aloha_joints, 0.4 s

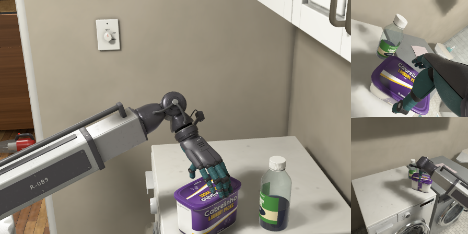R joints -19 106 109 -37 -91 67, 671 102 129, 5 -2 -100, 60 -80 4, 93, tips 17 -20 118, 21 114 114, 4 114 118, -13 115 113, -28 102 98. Torso joints 508. Camera 481 -1005 806, 8 92 -39, 99 -10 -2
[-0.332, 1.857, 0.109, -0.639, -1.580, 1.162, 1.00, 0.017, -0.020, 0.118, 0.021, 0.114, 0.114, 0.004, 0.114, 0.118, -0.013, 0.115, 0.113, -0.028, 0.102, 0.098, 0.508]

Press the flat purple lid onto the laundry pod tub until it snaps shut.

[-0.332, 1.979, 0.096, -0.643, -1.679, 1.089, 1.00, 0.014, -0.023, 0.116, 0.021, 0.117, 0.111, 0.004, 0.118, 0.115, -0.013, 0.119, 0.111, -0.029, 0.113, 0.090, 0.508]
